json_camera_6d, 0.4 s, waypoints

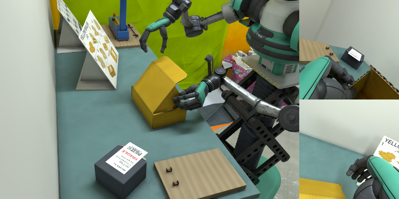R 18 -208 1099, -6 96 28, -98 -1 -18, 54, tips 15 12 124, 21 81 125, 4 81 125, -12 82 122, -27 84 110. L 105 -1 1026, -95 29 10, -6 -49 87, 0, tips 16 -38 125, 22 -54 126, 4 -52 124, -12 -49 121, -28 -49 109. Base. Camera 689, 4 -83 -56
{"right": {"position": [0.018, -0.208, 1.099], "rotation": [0.164, 0.290, -0.943, -0.984, -0.014, -0.175], "gripper": 0.054, "thumb": [0.015, 0.012, 0.124], "index": [0.021, 0.081, 0.125], "middle": [0.004, 0.081, 0.125], "ring": [-0.012, 0.082, 0.122], "little": [-0.027, 0.084, 0.110]}, "left": {"position": [0.105, -0.001, 1.026], "rotation": [-0.306, -0.821, -0.481, -0.056, -0.489, 0.870], "gripper": 0.000, "thumb": [0.016, -0.038, 0.125], "index": [0.022, -0.054, 0.126], "middle": [0.004, -0.052, 0.124], "ring": [-0.012, -0.049, 0.121], "little": [-0.028, -0.049, 0.109]}, "base": [0.000, 0.000, 0.000]}

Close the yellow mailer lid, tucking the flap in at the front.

{"right": {"position": [0.043, -0.181, 1.053], "rotation": [0.326, 0.458, -0.827, -0.945, 0.196, -0.263], "gripper": 0.054, "thumb": [0.015, 0.013, 0.124], "index": [0.021, 0.081, 0.125], "middle": [0.004, 0.081, 0.125], "ring": [-0.012, 0.081, 0.122], "little": [-0.027, 0.084, 0.110]}, "left": {"position": [0.105, 0.000, 1.027], "rotation": [-0.310, -0.821, -0.478, -0.051, -0.488, 0.871], "gripper": 0.000, "thumb": [0.016, -0.047, 0.121], "index": [0.021, -0.043, 0.123], "middle": [0.004, -0.052, 0.124], "ring": [-0.013, -0.049, 0.121], "little": [-0.028, -0.050, 0.109]}, "base": [0.000, 0.000, 0.000]}
